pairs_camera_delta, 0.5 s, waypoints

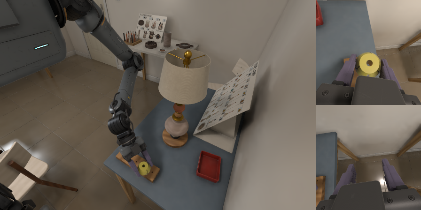R -178 327 290, 56 77 30, -48 60 -64, 60. L -57 260 580, 46 88 9, -76 44 -48, 53. Base. Camera 1428, 0 -73 -68

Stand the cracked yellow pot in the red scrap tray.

R: position x=+0 y=+0 z=-1 | L: position x=+135 y=-20 z=+25 rotation rx=-0.8 ry=-24.9 rz=-26.4 grip=-8 | base forward=+0 left=+0 turn_left=+0.0
